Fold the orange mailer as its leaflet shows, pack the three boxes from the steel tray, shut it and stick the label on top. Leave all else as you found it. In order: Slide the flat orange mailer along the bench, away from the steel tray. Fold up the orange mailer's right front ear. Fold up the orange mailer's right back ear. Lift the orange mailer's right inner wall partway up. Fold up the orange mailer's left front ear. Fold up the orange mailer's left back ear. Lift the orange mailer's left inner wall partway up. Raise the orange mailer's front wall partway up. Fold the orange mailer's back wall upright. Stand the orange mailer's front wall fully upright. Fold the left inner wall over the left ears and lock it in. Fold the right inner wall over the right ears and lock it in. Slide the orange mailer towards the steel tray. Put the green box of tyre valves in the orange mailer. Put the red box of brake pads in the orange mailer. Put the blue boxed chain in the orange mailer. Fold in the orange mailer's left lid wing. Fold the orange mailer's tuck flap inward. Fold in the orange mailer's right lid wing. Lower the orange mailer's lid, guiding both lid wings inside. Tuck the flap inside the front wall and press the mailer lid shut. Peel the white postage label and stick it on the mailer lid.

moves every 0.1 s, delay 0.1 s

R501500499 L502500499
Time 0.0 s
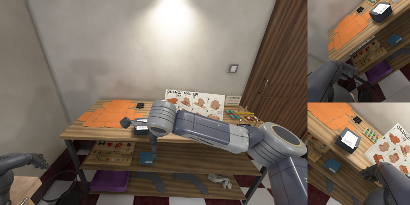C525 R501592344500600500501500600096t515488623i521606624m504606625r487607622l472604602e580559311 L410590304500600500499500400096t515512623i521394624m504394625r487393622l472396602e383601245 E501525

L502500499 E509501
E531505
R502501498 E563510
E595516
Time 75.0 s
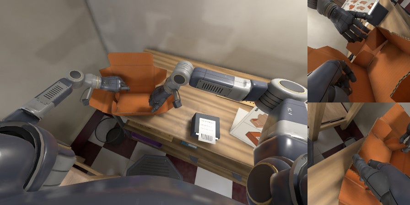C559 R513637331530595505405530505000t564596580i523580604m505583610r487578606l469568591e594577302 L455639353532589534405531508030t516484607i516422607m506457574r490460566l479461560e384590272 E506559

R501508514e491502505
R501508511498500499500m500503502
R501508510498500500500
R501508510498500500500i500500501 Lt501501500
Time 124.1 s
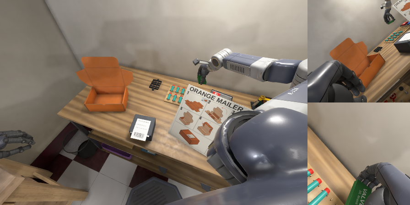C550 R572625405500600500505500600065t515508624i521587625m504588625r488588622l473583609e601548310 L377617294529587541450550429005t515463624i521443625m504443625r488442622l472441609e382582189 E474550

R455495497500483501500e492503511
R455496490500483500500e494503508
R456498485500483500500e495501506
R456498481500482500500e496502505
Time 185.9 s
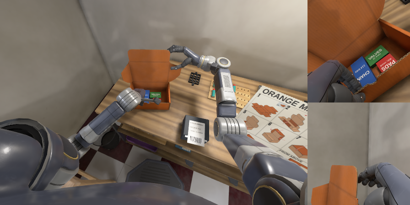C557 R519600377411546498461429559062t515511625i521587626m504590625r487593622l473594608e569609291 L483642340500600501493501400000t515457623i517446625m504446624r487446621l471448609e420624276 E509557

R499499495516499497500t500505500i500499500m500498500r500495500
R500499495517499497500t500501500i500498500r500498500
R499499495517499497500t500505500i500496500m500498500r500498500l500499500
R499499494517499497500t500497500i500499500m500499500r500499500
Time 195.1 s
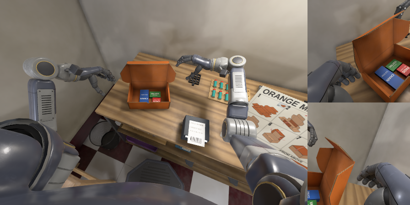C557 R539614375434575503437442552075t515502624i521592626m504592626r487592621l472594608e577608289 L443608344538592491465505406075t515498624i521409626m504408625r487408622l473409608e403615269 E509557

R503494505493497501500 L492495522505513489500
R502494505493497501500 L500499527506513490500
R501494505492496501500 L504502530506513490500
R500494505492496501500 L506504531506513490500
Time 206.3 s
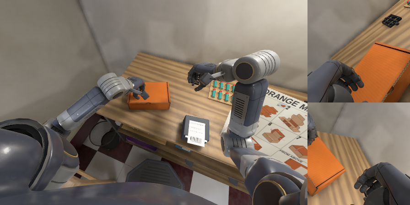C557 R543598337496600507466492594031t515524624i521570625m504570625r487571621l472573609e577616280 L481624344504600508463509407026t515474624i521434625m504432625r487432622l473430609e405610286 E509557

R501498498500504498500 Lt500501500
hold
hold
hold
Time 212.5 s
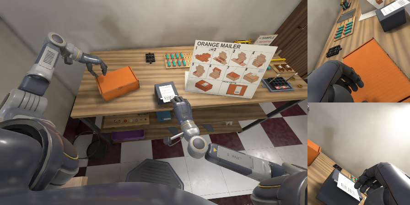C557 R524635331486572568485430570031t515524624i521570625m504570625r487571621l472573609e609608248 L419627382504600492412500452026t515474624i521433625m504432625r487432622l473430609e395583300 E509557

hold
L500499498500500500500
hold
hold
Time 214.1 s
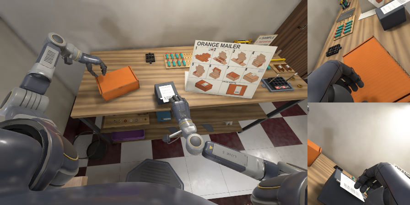C557 R523637336485571569485430569031t515524624i521570625m504570625r487571621l472573609e606610250 L419628383504600492412500452026t515474624i521433625m504432625r487432622l473430609e396583301 E509557

R497502516
R497501513 L501499498
R499500507
R500500502
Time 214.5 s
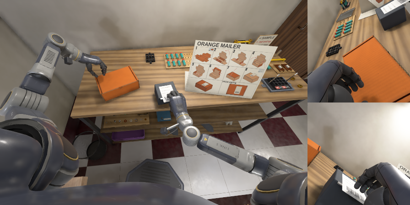C557 R521638344485571569485430569031t515524624i521570625m504570625r487571621l472573609e603613254 L419628382504600492412500452026t515474624i521433625m504432625r487432622l473430609e396583301 E509557

hold
Rt500505500i500496500m500496500r500496500l500496500
Rl500495500
Rt500505500i500496500m500496500r500496500l500495500
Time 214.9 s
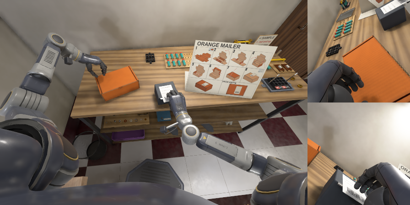C557 R521638344485571569485429569027t515526624i521568625m504568625r487569621l472571609e602613254 L419628382504600492412500452026t515474624i521433625m504432625r487432622l473430609e396583301 E509557

Rt500504500i500495500m500496500r500495500l500495500
Rt500504500m500496500l500495500
Rt500504500i500495500m500496500r500495500l500495500
Rt500504500i500495500m500495500r500495500l500495500
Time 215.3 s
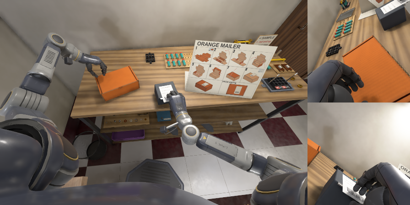C557 R521638344485571569485429569017t515531624i521563625m504563625r487564621l472564609e602613254 L419628382504600492412500452026t515474624i521433625m504432625r487432622l473430609e396583301 E509557

Rt500504500i500495500m500496500r500495500l500495500
Rt500504500i500495500m500495500r500495500l500495500
Rt500504500i500495500m500495500r500495500l500494500
Ri500498500m500495500r500495500l500494500
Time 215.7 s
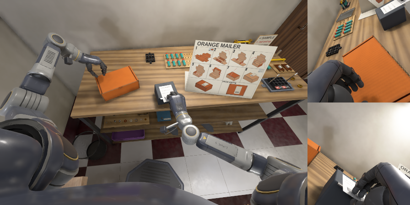C557 R521638344485571569485429569008t515535625i521557626m504558625r487558621l472558609e602613254 L419628382504600492412500452026t515474624i521433625m504432625r487432622l473430609e396583301 E509557

Rt501507498i500496499m500499499r500496500l501497500
Rt501508497i500497498
hold
Rt501508498i500495498m500496499l500498500
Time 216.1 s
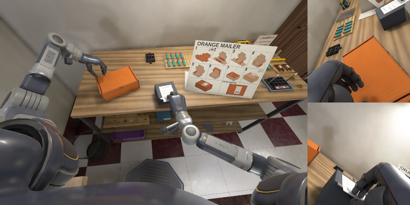C557 R521638344485571569485429569005t515537624i521556625m504558625r487554622l473554609e602613254 L419628382504600492412500452026t515474624i521433625m504432625r487432622l473430609e396583301 E509557

hold
hold
Rt501509498i499495499r500498499
R501500499t501510497i499494499
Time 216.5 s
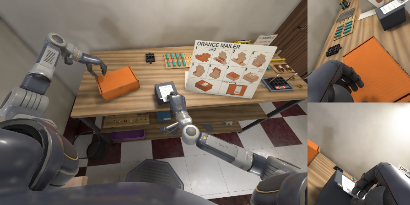C557 R521638344485570569485429569004t515538624i521555625m504558626r487554622l473553609e602613254 L419628382504600492412500452026t515474624i521433625m504432625r487432622l473430609e396583301 E509557

R501494499t501511496i499494498m500496498
R501486498t501511496i500493497m500495498
R500479498t501510496i499491496m500495498r501497499l500499500
R500473497t500510497i499490497r501499500
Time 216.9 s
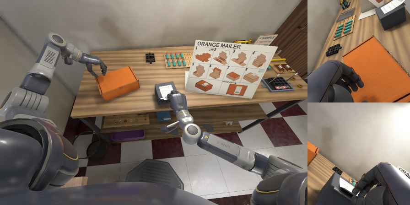C557 R521634344485571569485429569000t516543623i521554625m504555625r487553621l473552609e603612254 L419628382504600492412500452026t515474624i521433625m504432625r487432622l473430609e396583301 E509557

R501469498t501510496
R501467497t501511496i500491497r500499500e506490511
R502463493t501513495i500490496m501496498e508487511
R500461491t501514495m501495498e506488513
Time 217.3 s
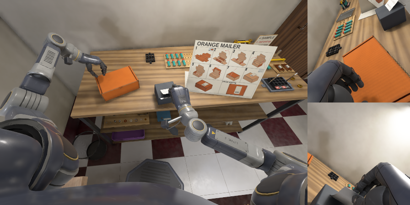C557 R521620343485571569485430569000t515543623i521553625m504554625r488551621l473551609e605609258 L419628382504600492412500452026t515474624i521433625m504432625r487432622l473430609e396583301 E509557

R486471499500498499500t501515494i499489495
R469484509500495498500
R458494516500494498500t501516493i499488495m500494497r500499500l500499500e473502541
R453499520500493498500e469499543
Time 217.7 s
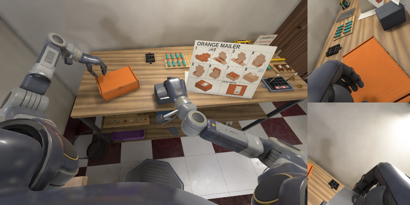C557 R512610345483572568480430569000t515543623i521553625m504555625r488551621l473551609e602607268 L419628382504600492412500452026t515474624i521433625m504432625r487432622l473430609e396583301 E509557

R451500521500493498500e467495541
R452500521500493498500e466491539
R453499522500493498500e466487536
R454499524500493498500e466486532
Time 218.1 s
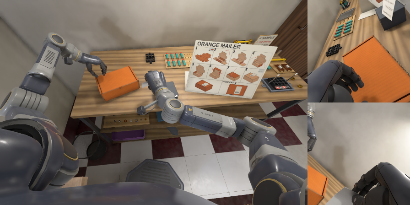C557 R490610354479573565470432567000t515543623i522553625m504554625r488550621l472551609e588604286 L419628382504600492412500452026t515474624i521433625m504432625r487432622l473430609e396583301 E509557

R456499527500494500500e464487527
R457499529500496503500e463489522
R459499531501498504500e461489519
R460499533501498504500e460488516
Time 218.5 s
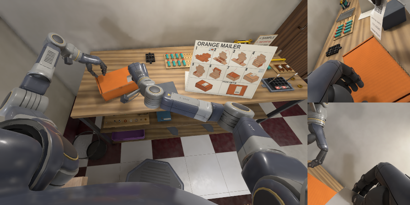C557 R470610366473574562466432565000t515543623i522553625m504554625r488550621l472551609e572599298 L419628382504600492412500452026t515474624i521433625m504432625r487432622l473430609e396583300 E509557

R461498534501498504500e458487514
R461498534501498504500e456485511
R461499534501498503500
R464498532501498503500
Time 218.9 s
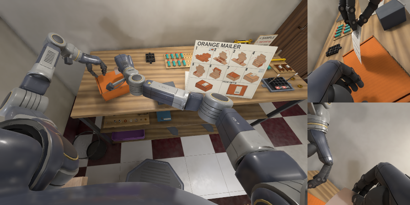C557 R451610381468572562467430564000t515543623i522553625m504554625r488550621l472551609e553593304 L419628382504600492412500452026t515474624i521433625m504432625r487432622l473430609e396583300 E509557

R479498520
R495499507
hold
hold
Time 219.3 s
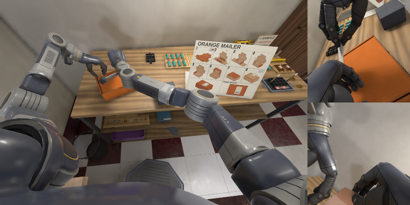C557 R443610388465571561468430563000t515543623i522553625m504554625r488550621l472551609e540589305 L419628382504600492412500452026t515474624i521433625m504432625r487432622l473430609e397583300 E509557

hold
R501499499
hold
R502498499t502515494i498488495m500493497r500499500
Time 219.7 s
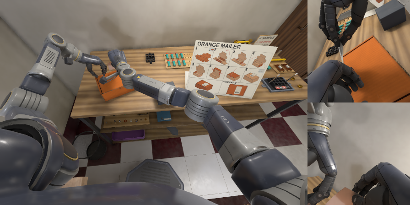C557 R443610389465571562468429563000t515543623i522553625m504554625r488550621l472551609e540589305 L419628382504600492412500452026t515474624i521433625m504432625r487432622l473430609e396583300 E509557

hold
hold
hold
hold
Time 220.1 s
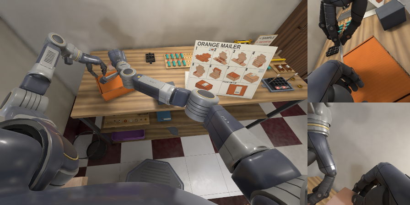C557 R443610389465571562468429563000t516543623i522552625m504554625r488549621l472551609e540589305 L419628382504600492412500452026t515474624i521433625m504432625r487432622l473430609e396583300 E509557

R500508496501501499500
R500516493501503498500
R502518491499502497500
R504516489496501497500
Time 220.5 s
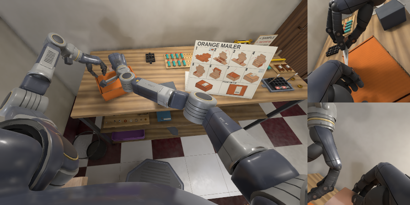C557 R443614387468571563468430564000t516543623i522552625m504554625r488549621l472551609e539591304 L419628382504600492412500452026t515474624i521433625m504432625r487432622l473430609e396583300 E509557

R506516488494501497500e504501501
R507515488493500496500i498487494m501494497r500499500
R506514488492500495500
R506514489491500495500 L503499500
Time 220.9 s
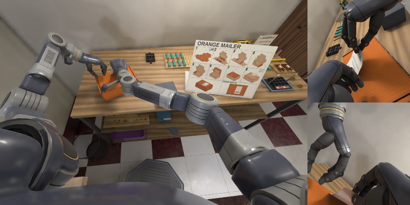C557 R446621382473578556465438570000t515542624i521552625m504553625r488549621l472551609e541592304 L419628382504600492412500452026t515474624i521433625m504432625r487432622l473430609e396583300 E509557

R504513491491500496500r500499499 L515502505
R504511494492500496500 L528504512
R503510495493500496500 L534506515
R503510495493500497500 L534506516
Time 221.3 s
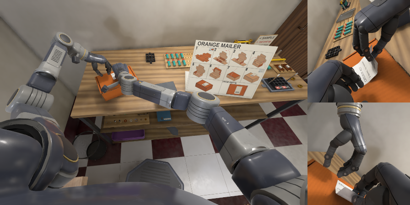C557 R447628379479586546461450577000t515542624i521552625m504553625r488547620l472551609e542591304 L427629386504600492412500452026t515474624i521433625m504432625r487432622l473430609e399583303 E509557

R503509496493500497500 L534506515
R502507496494500497500 L531505513
R502506496 L519507508e513498509
L507509502e506499504
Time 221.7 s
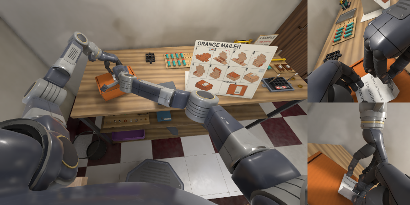C557 R448631377482591538459458581000t515542623i521552625m504553624r488548620l472551609e540590305 L440632393504600492412500453026t515474624i521433625m504432625r487432622l473430609e407584310 E509557

L501510499
Rt501512495i499490496m500496498 L500510498
R501502498499500500500t500504499i500497499m500499500 L499508498
Rt500499500i500501500m500501500r500501500l500501500
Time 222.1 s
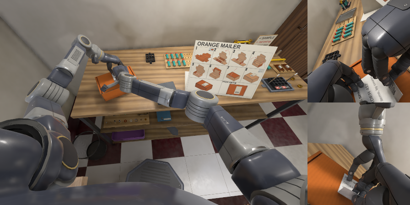C557 R448632378482591537459459581000t515543623i521553625m504554625r487548620l472551609e540590305 L441635394505600493412501453025t515474624i521433625m504434623r487432622l473430609e409584312 E509557

Rt500497500i500502500m500502500r500502500l500503500 L498506497499499501500m500498503
Rt500496500i500503499m500503499r500503500l500504500 Lm500497503
Rt500494500i500503499m500503499r500505500l500505500
Rt500489502i500506500m500506500r500510500l500510500 Lm500496503
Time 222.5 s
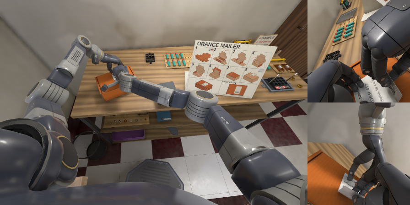C557 R448632378483591537459459582000t516543622i521556625m504557625r487551621l473554609e540589305 L441635394505600494412501452025t515474624i521433625m504435624r487432622l473430609e408585311 E509557

Rt499486502r500510501l500509500 Lm500496504
Rt499485503m500503501 Lm500495504
Rt499496501l500503500
Rt500501500m500498500
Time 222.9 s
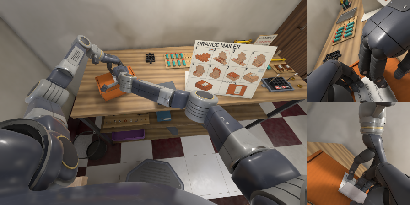C557 R448632378483591537459459582019t515530624i522564626m504564626r487562621l473563609e540590305 L441635394505600494412501452025t515474624i521433625m504434625r487432622l473430609e408585311 E509557

Ri499498500l500501500 Lm499495503
Ri499497499m500497499 Lm499494503
hold
Rm500496499 Lm500494504
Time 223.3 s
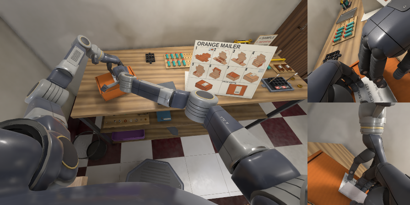C557 R448632378483591537459459582017t515532624i521563626m504564626r487562621l472564609e540590305 L441635394505600494412501452025t515474624i521433625m504434625r487432622l473430609e408585311 E509557

R501500498i500496499
R504499492m500496499 Lm500494504
R509498486500499500500 Lm499493503
R520492490498496499500i500494498m500494497e526497505
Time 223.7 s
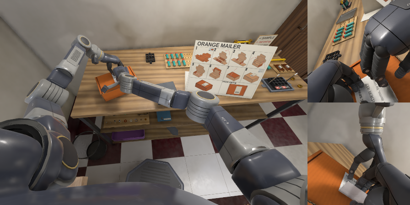C557 R449632376482591537459459581019t515532624i521565626m504565627r487563622l472564609e541590305 L441635394505600493412501452025t515474624i521433625m505435625r487432622l473430609e408585311 E509557

R530485499495492498500t500496500i500497498m501497497r500503499l500504500
R539478508494489497500t500487500i500510499m500509498r501511500l500511500 Lm499492503
R542477515494488497500t500482500i500520501m500515501r500517500l501515500
R544479518497492498500m500517501r500514500l500515500
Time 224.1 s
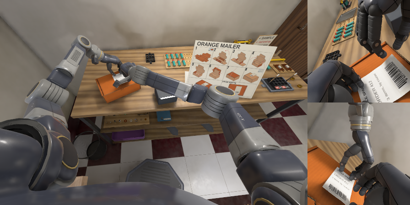C557 R462626377481594528447466578027t515525624i521567625m504566624r488569622l472571610e555587308 L441635394505600494412501452026t515474624i521433625m504434625r487432622l473430609e408585312 E509557

R544481518500497500500e534487500 Lm499492504
R545483518501500502500i500503500r500503500e533490497 Lm499491504
R542485517
R526491511501500501500
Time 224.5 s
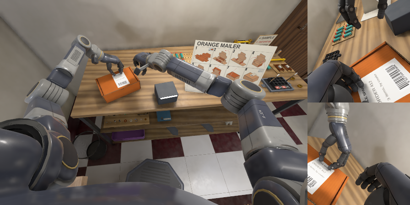C557 R481617385480594527444466576051t515513624i521580625m504580625r487580622l472583609e570580308 L441635394505600493412501452026t515474624i521433625m504434625r487432622l473430609e408585312 E509557

hold
R500500500 Lm499490504
hold
hold
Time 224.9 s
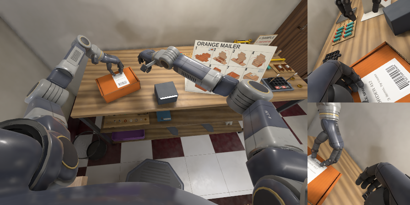C557 R485616387479594528444465575052t515513624i521580625m504580625r487581622l472583609e574579307 L441635394505600493412501452026t515474624i521433625m504434625r487432622l473430609e408585311 E509557

L500500498m499490503
L501494495
L506493488499499501500m499491503
L511495480500497500500m501500500
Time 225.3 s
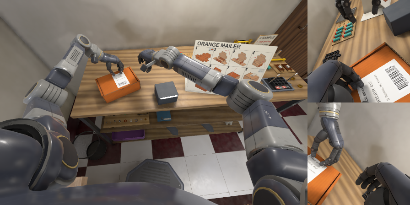C557 R485616387479594528444465575052t515513624i521580625m504580625r487581622l472583609e575579306 L441634392504600493412500452030t515474624i521433625m503425628r487432622l473430609e407585310 E509557

L513498474500496500500m501507498
L513501474500497500500m501508497
L509507482
L505512492m500503499e499505495
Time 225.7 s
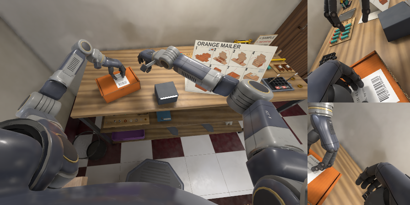C557 R485616386479594528444465575052t515513624i521580625m504580625r487581622l472583609e575579307 L446634383504600493415500448027t515474624i521433625m504431626r487432622l473430609e401591302 E509557

L502509497
L500505497
L501499496t500499500m500499501
L502493493
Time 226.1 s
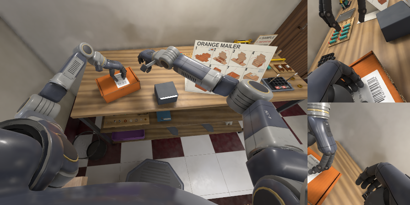C557 R485616387479594528444465575052t515513624i521580625m504580625r487581622l472583609e574579307 L447636382505600494415501448026t515474624i521433625m504434624r487432622l473430609e400592300 E509557

L508492484
L514496476
L512506479
L506512489
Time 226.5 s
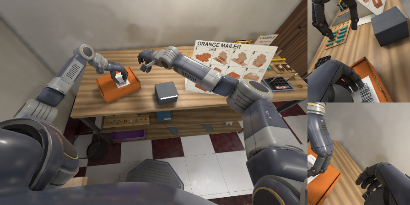C557 R485616386479594528444465575052t515513624i521580625m504580625r487581622l472583609e575579306 L451634374504600493415500448026t515474624i521433625m504433625r487432622l473430609e398593296 E509557

R501500499 L503510496
hold
hold
hold
L502499495m501498502
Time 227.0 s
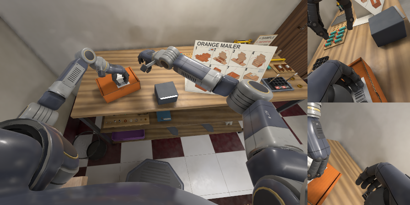C557 R485616387479594528444465575052t515513624i521580625m504580625r487581622l472583609e575579307 L452636374504600494415501448025t515474624i521433625m504434624r487432622l473430609e398596295 E509557

L503495492
L504500493
L504507494e500502498
L502508495m499500500
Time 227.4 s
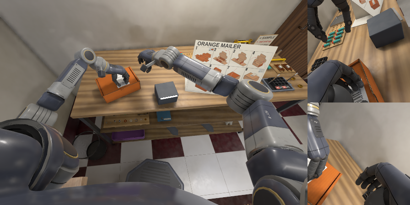C557 R485616386479594528444465575052t515513624i521580625m504580625r487581622l472583609e575579306 L453636371505600493415500448026t515473624i521433625m505433626r487432622l473430609e398596293 E509557

L500503496t500504500i500495500m499494501r500496500l500496500
L498487495t501515500i500487500m500486501r500489500l500488500
L494470494t500521500i500482500m500476500r500484500l500485501
L485465488t500515500m500483500
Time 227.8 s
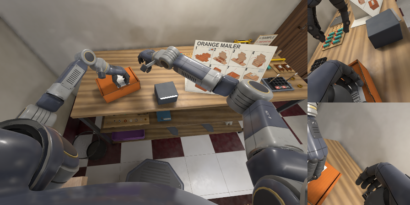C557 R485616387479594528444465575052t515513624i521580625m504580625r487581622l472583609e575579307 L453634370504600493415500448034t515477624i521428625m504428625r487428622l473426609e397596292 E509557

L476470481m500493500r500491499e484488486
L470476476t500501500m500501500l500497500
L467480475r500498500
L466481475
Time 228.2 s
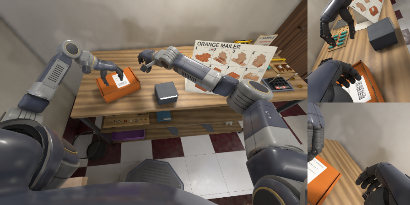C557 R485616386479594528444465575052t515513624i521580625m504580625r487581622l472583609e575579307 L443622363504600493415500448064t515492624i521415625m504413625r487414621l473414610e390591286 E509557

L466481475m500501500l500499499
L466481474l499498499e487492477
L469482475
L481488484l499497499
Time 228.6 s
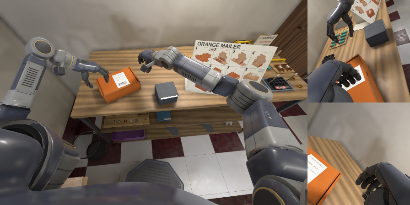C557 R485616386479594528444465575052t515513624i521580625m504580625r487581622l472583609e575579306 L428613352505600493415500448063t515492624i521414625m504414625r487414622l473413610e385590275 E509557

Ll500497499
hold
hold
Ll499497499
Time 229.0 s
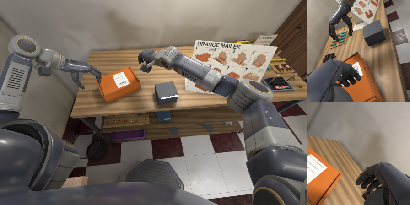C557 R485616387479594528444465575052t515513624i521580625m504580625r487581622l472583609e575579307 L423610349505600493415500448063t515492624i521414625m504414625r487414622l473413610e383589272 E509557

hold
hold
hold
hold
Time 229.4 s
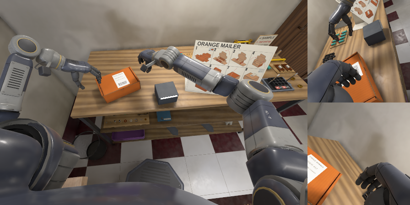C557 R485616387479594528444465575052t515513624i521580625m504580625r487581622l472583609e575579307 L423610349504600493415500448063t515492624i521414625m504414625r487414622l473413610e383588272 E509557

hold
hold
hold
hold
